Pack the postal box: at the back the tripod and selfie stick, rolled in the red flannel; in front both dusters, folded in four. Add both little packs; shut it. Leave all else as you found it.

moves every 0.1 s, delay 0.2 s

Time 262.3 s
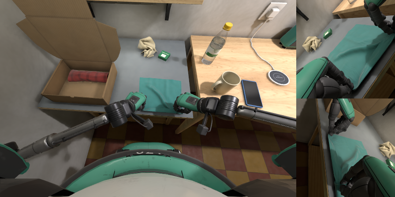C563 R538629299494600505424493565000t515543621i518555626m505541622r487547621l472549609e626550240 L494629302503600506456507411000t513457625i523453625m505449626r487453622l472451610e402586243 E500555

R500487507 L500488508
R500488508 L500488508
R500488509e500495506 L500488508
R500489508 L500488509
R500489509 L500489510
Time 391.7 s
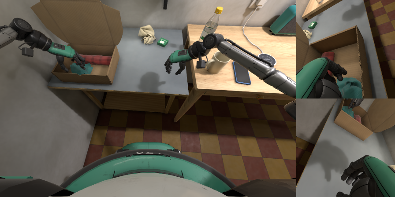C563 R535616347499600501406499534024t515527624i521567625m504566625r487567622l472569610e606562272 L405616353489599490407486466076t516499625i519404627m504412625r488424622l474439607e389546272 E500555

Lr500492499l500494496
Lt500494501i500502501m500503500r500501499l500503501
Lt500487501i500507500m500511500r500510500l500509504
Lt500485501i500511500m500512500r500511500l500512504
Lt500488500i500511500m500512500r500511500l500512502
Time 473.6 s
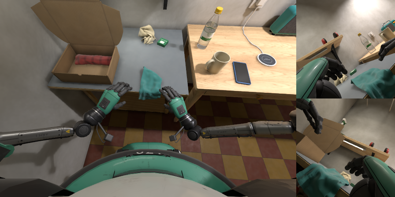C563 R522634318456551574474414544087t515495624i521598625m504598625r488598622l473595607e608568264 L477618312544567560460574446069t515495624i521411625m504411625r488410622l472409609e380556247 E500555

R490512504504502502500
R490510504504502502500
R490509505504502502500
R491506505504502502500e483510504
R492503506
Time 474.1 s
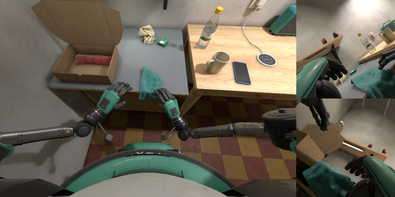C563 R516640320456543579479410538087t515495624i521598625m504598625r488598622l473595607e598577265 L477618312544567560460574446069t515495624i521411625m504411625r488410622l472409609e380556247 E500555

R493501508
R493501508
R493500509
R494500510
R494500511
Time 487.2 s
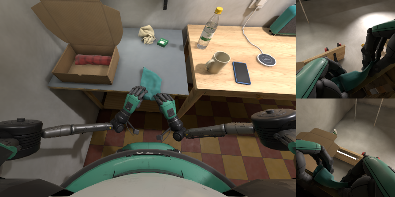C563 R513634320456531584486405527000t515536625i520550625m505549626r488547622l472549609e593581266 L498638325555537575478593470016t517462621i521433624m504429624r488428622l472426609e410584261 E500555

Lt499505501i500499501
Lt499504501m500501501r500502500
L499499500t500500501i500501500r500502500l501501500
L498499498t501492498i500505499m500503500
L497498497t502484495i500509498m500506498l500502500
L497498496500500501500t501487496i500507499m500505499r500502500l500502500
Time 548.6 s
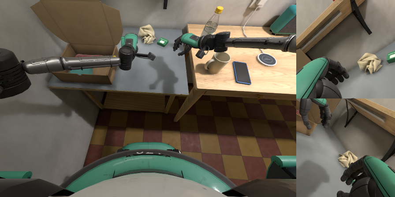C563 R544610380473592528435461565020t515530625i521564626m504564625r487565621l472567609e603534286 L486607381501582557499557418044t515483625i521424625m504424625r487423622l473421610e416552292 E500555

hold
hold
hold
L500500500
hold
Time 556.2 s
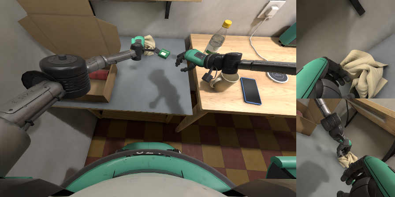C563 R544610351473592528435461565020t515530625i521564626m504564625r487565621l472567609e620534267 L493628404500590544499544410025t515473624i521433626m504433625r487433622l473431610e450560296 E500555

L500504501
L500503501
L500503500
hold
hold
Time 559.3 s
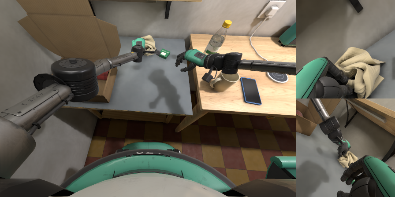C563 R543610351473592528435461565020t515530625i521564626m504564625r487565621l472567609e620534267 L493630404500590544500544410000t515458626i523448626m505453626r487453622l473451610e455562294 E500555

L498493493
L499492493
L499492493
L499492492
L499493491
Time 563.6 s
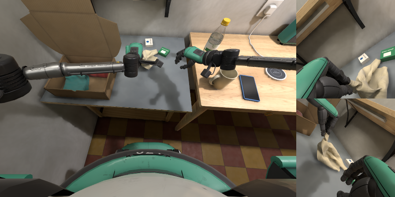C563 R543611356473592528435461565020t515530625i521564626m504564625r487565621l472567609e617533271 L491608363500590543499543410000t515458626i523448626m505453626r487453622l473451610e413554290 E500555

R500500515 B485500500
R500500515 B484500500
R500499516 B483500500
R500499516 B483500500
R500499516 B484500500
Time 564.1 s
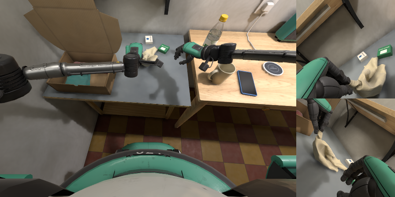C563 R544611364473592528435461565020t515530625i521564626m504564625r487565621l472567609e613533276 L491608363500590543499543410000t515458626i523448626m505453626r487453622l473451610e413554290 E500555

R500500515 B484500499
R500500515 B485500499
R500500514 B486500500
R500499513 B487500500
R500500512 B487500500
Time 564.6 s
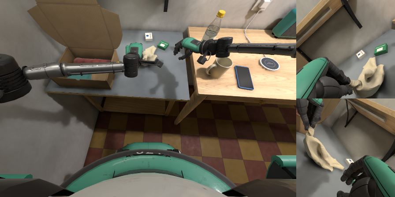C563 R544611373473592528435461565020t515530625i521564626m504564625r487565621l472567609e608533282 L491608363500590543499543410000t515458626i523448626m505453626r487453622l473451610e413554290 E500555

R500500510 B489500500
R500500508 B491500500
R500500507 B493500500
R501501506 B494500500
R500500504 B496500500
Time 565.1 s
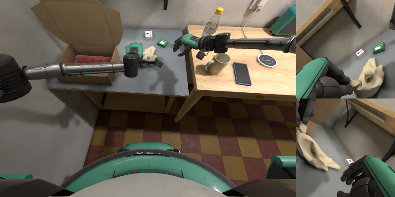C563 R543610379473592528435461565020t515530625i521564626m504564625r487565621l472567609e603534286 L491608363500590543499543410000t515458626i523448626m505453626r487453622l473451610e413554290 E500555

R500499502
hold
hold
hold
hold
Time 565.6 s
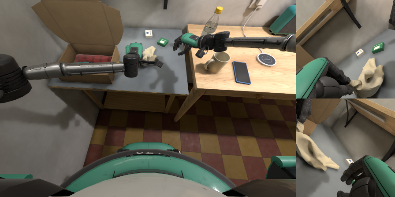C563 R544610381473592528435461565020t515530625i521564626m504564625r487565621l472567609e602534287 L491608363500590543499543410000t515458626i523448626m505453626r487453622l473451610e413554290 E500555

L501490499502502500500
L501481500504505500500
L501477501505506499500
L502477501505506499500
L502477500505505499500e492490499
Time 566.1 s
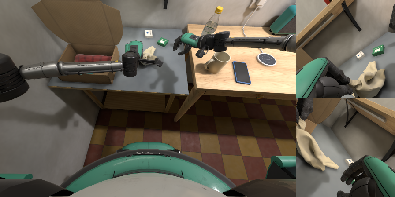C563 R544610381473592528435461565020t515530625i521564626m504564625r487565621l472567609e602534287 L492604363502589546496546411000t515458626i523448626m505453626r487453622l473451610e411552289 E500555

L503477500505505499500
L502477501505505500500
L502477500505506500500
L501476500505506499500
L501476500505506499500
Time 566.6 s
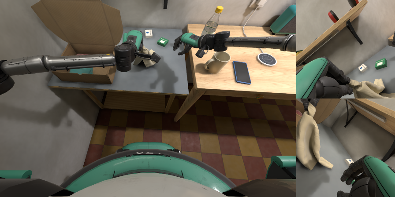C563 R544610381473592528435461565020t515530625i521564626m504564625r487565621l472567609e602534286 L493592364508584553488554416000t515458626i523448626m505453626r487453622l473451610e407548288 E500555

L502477500505506499500e492489497
L502477501505506498500
L502477500505506498500
L501476500505506498500
L501476500505506498500
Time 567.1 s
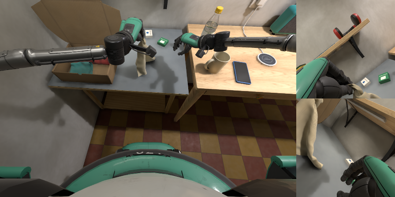C563 R544610381473592528435461565020t515530625i521564626m504564625r487565621l472567609e602534287 L494579364516579559480562424000t515458626i522448626m506453626r487453622l473451610e402543286 E500555

L501476500505506498500
L502477500505506498500
L502476501505506498500e494491496
L502476501505506498500e495490497
L501476500505506498500
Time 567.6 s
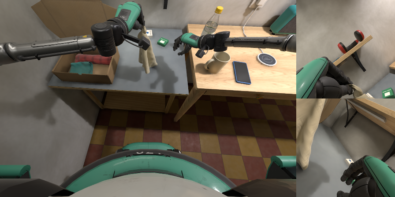C563 R544610381473592528435461565020t515530625i521564626m504564625r487565621l472567609e602534287 L496566365525572564475569432000t515458626i522448626m506453626r487453622l473451610e398540283 E500555

L501476500505506498500
L502476500505506498500
L502476500505506498500
L501477500505506498500
L501486500
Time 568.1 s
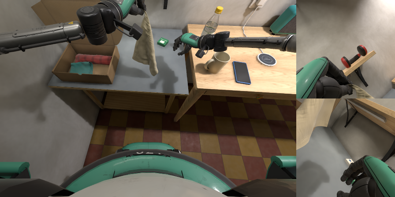C563 R544610381473592528435461565020t515530625i521564626m504564625r487565621l472567609e602534287 L497553365535565567470576442000t515458626i522448626m506453626r487453622l473451610e395537282 E500555

L500495500501501499500
hold
L500500500
hold
hold
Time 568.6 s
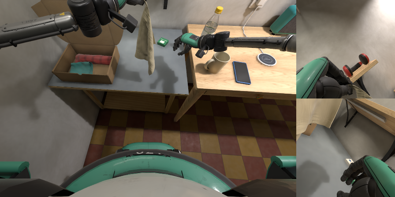C563 R544610381473592528435461565020t515530625i521564626m504564625r487565621l472567609e602534287 L497547365540562568469579447000t515458626i522448626m506453626r487453622l473451610e394536281 E500555

hold
hold
hold
hold
hold
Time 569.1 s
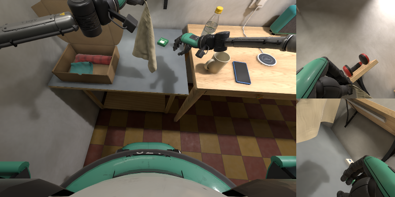C563 R544610381473592528435461565020t515530625i521564626m504564625r487565621l472567609e602534287 L498547365540562568469579447000t515458626i522448626m506453626r487453622l473451610e394536281 E500555

hold
hold
hold
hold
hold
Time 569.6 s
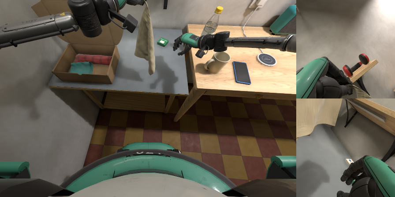C563 R544610381473592528435461565020t515530625i521564626m504564625r487565621l472567609e602534287 L498547365540562568469579447000t515458626i522448626m506453626r487453622l473451610e394536281 E500555

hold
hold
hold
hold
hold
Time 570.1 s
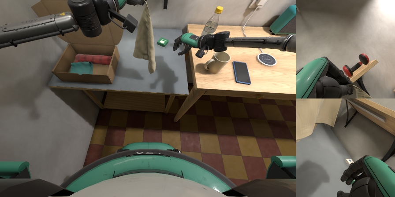C563 R544610381473592528435461565020t515530625i521564626m504564625r487565621l472567609e602534287 L498547365540562568469579447000t515458626i522448626m506453626r487453622l473451610e394536281 E500555

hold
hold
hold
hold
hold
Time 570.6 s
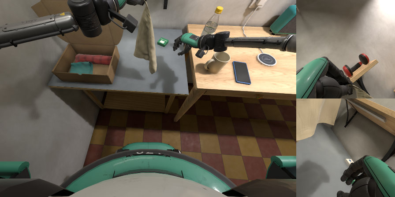C563 R544610381473592528435461565020t515530625i521564626m504564625r487565621l472567609e602534287 L498547365540562568469579447000t515458626i522448626m506453626r487453622l473451610e394536281 E500555

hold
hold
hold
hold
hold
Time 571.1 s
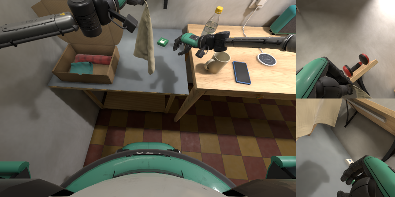C563 R544610381473592528435461565020t515530625i521564626m504564625r487565621l472567609e602534287 L498547365540562568469579447000t515458626i522448626m506453626r487453622l473451610e394536281 E500555

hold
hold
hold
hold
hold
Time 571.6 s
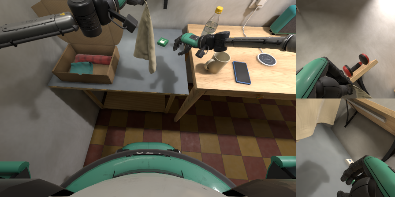C563 R544610381473592528435461565020t515530625i521564626m504564625r487565621l472567609e602534287 L498547365540562568469579447000t515458626i522448626m506453626r487453622l473451610e394536281 E500555

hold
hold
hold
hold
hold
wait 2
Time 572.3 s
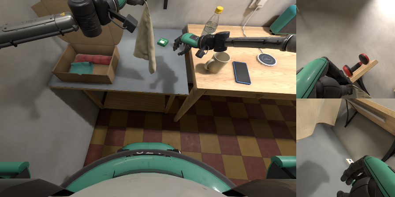C563 R544610381473592528435461565020t515530625i521564626m504564625r487565621l472567609e602534287 L498547365540562568469579447000t515458626i522448626m506453626r487453622l473451610e394536281 E500555

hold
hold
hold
R497496497497500502500t500498500i500501500m500501500r500502500l500501500 L498498499500504500500
R495493495494500504500t500493500i500507500m500507500r500507500l500507500 L496496498499508501500
R494491494494500505500t500487500i500512500m500513500r500511500l500512500 L494495499499510501500
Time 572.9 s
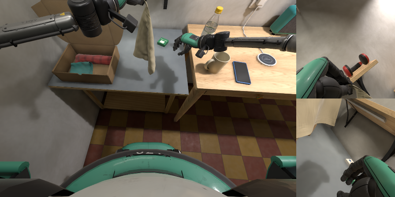C563 R544610381473592528435461565020t515530625i521564626m504564625r487565621l472567609e602534287 L498547365540562568469579447000t515458626i522448626m506453626r487453622l473451610e394536281 E500555

R495491494494501505500t500487500i500513500m500513500r500511500l501512500 L494496499499510501500
R495492493493501505500m500509500r500509500l500508500 L495495499499510501500
R494492494493500505500l500504500 L496495498499510501500
R495492494493500504500 L495496499499510501500
R495492494493500504500 L494496499499511501500
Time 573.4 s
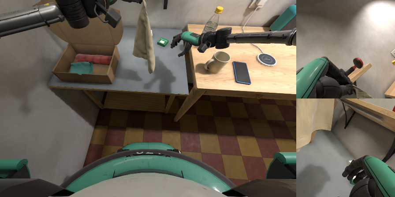C563 R541606377465592518439463570047t515516625i521578626m504578625r487577621l473580609e602529287 L496545364549563559459577452000t515458626i522448626m506453626r487453622l473451610e391532277 E500555

R494492493493500505500 L494496499499510501500
R494493493493500505500 L495496499499510501500
R494492494494501505500 L495496499499510501500
R495493494494501505500e502498498 L495496499499510501500
R495493493493500505500e502499498 L495497499499510501500
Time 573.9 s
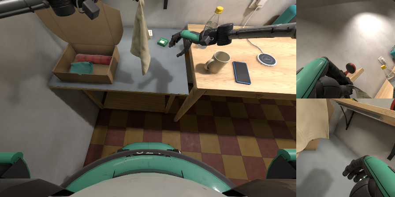C563 R537602374457590507442467575049t515515625i521579626m504579625r487580621l472581609e601525288 L493543363558565548449576459000t515458626i522448626m506453626r487453622l473451610e389526275 E500555

R494493493493500505500e502501499 L495497499499510501500
R494493494493501506500e503502498 L495497499499510501500
R495494493494502507500 L495497499499511502500
R495494493494502507500 L496496499499511502500
R495494493493503507500 L495496499499510501500
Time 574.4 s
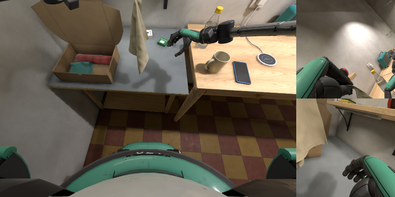C563 R534599370448586496446471579049t515515625i521579626m504579625r487580621l472581609e602524287 L491542363565567536441574468000t515458626i522448626m506452626r487453622l473451610e390521276 E500555

R494494493493503508500 L495497499499510501500
R494494493494503508500 L495497500500511502500
R494495493494502508500 L495497500500511502500
R495495493493502508500 L495497499500511501500
R495495493493502507500 L495497499499511501500
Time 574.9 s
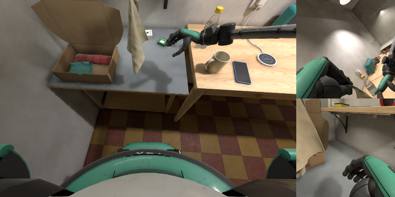C563 R531595366437577490455474585049t515515625i521579626m504579625r487580621l472581609e604525285 L488540362569569521434572480000t515458626i522448626m506452626r487453622l473451610e394518279 E500555

R494495493494503507500 L495497499499511501500
R494495493494503508500 L495497500500510502500
R494496493493502508500 L495498500500510502500
R495495493493502508500 L495497499499511501500
R495496492494502507500 L496498499499510501500
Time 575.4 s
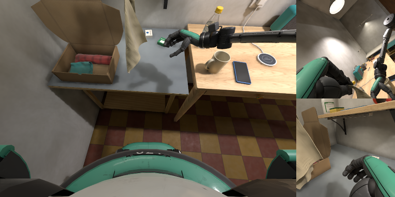C563 R527592362426565484462478590049t515515625i521579626m504579625r487580621l472581609e606527284 L485539361570571507429570494000t515458626i522448626m506452626r487453622l473451610e399517284 E500555

R496497495496502504500 L497498500500506501500
L499499500
hold
hold
hold
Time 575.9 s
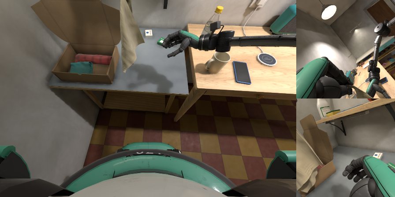C563 R524590359420556482467483593049t515515625i521579626m504579625r487580621l472581609e607528283 L483538360569572497428569503000t514458626i522449626m506452626r487453622l473451610e404517288 E500555

hold
hold
hold
hold
hold
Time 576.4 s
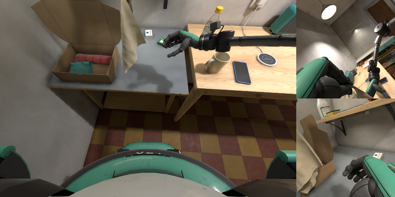C563 R524590359420557482467483593049t515515625i521579626m504579625r487580621l472581609e607528283 L483538360569572497428569503000t514458626i522449626m506452626r487453622l473451610e404517288 E500555

hold
hold
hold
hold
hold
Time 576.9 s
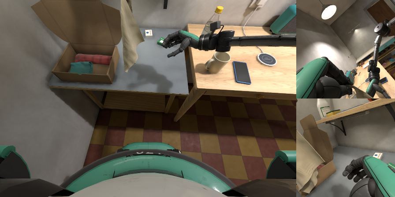C563 R524590359420557482467483593049t515515625i521579626m504579625r487580621l472581609e607528283 L483538360569572497428569503000t514458626i522449626m506452626r487453622l473451610e404517288 E500555

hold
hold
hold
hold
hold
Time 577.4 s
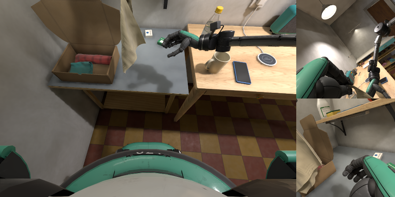C563 R524590359420557482467483593049t515515625i521579626m504579625r487580621l472581609e607528283 L483538360569572497428569503000t514458626i522449626m506452626r487453622l473451610e404517288 E500555

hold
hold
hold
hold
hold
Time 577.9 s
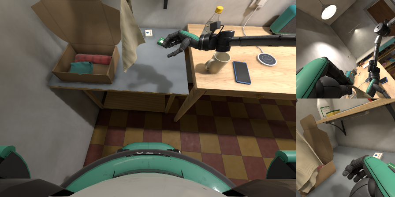C563 R524590359420557482467483593049t515515625i521579626m504579625r487580621l472581609e607528283 L483538360569572497428569503000t514458626i522449626m506452626r487453622l473451610e404517288 E500555

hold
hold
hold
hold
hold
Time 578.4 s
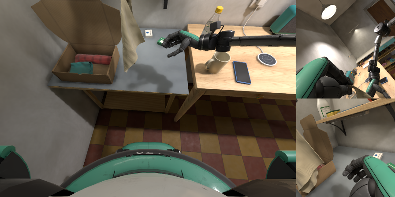C563 R524590359420557482467483593049t515515625i521579626m504579625r487580621l472581609e607528283 L483538360569572497428569503000t514458626i522449626m506452626r487453622l473451610e404517288 E500555

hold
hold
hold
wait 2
R495498500498502504500t500507500i500495500m500495500r500495500l500496500
R491496501496504507500
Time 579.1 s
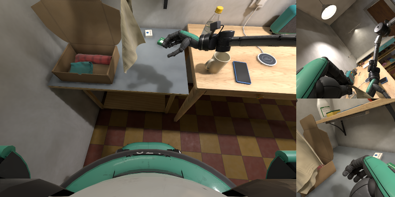C563 R524590359420557482467483593049t515515625i521579626m504579625r487580621l472581609e607528283 L483538360569572497428569503000t514458626i522449626m506452626r487453622l473451610e404517288 E500555

R489496502495506508500i500495500m500495500r500495500l500496500
R488495503495506509500t500503499m500499500r500497500l500496500
R488496502495506509500t501509498i500495499m500498500l500497500
R488495502495506508500t500500499i500499500
R488495502495506508500t500498500
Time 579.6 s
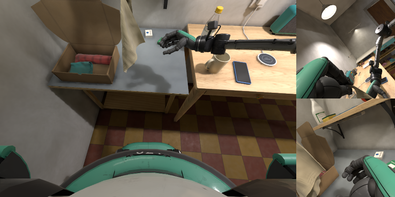C563 R520588360412546484475486596037t515522625i521574626m504574625r487574621l472577609e607532283 L483538360569572497428569503000t514458626i522449626m506452626r487453622l473451610e404517288 E500555

R488495502495506509500
R488496501495506509500
R489496501496506508500
R494497501497504505500
hold
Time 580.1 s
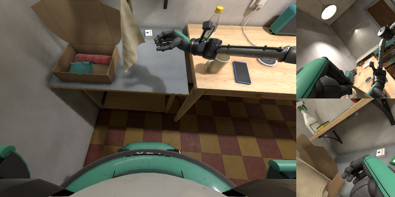C563 R513585362405530490488492599036t515522624i521572626m504573625r487573621l472575609e607538282 L483538360569572497428569503000t514458626i522449626m506452626r487453622l473451610e404517288 E500555

R500499500
hold
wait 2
R496499501i500499500r500497500l500497500
R493497501t501507499i500495499m500498500
R491497501t500501500i500497500r500498500l500498500
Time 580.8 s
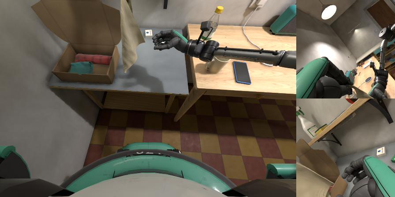C563 R511585362404525493491495599036t515522624i521572626m504573625r487573621l472575609e607541281 L483538360569572497428569503000t514458626i522449626m506452626r487453622l473451610e404517288 E500555

R491497501t500505500i500497500r500499500
R492497501t501513497i500493498m500496499
R492497501t500501500i500498500m500499500
R492498501t500496501i500502500m500499500
R492498501t499492502
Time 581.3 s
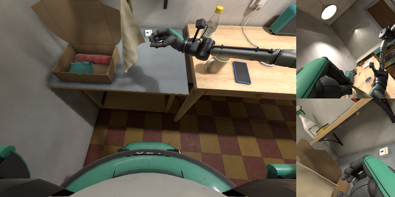C563 R506583363404526493491495599021t516531623i521565624m504569625r487570621l472572609e605541283 L483538360569572497428569503000t514458626i522449626m506452626r487453622l473451610e404517288 E500555

R492498500
R491498500
R491498500
R492497501
R493497500
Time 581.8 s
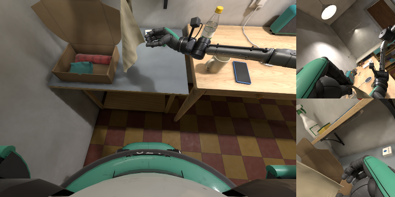C563 R502582363404525493491495599029t515525624i521569625m504569625r487570621l472572609e603543284 L483538360569572497428569503000t514458626i522449626m506452626r487453622l473451610e404517288 E500555

R492498500
R492499500
R492499500
hold
hold
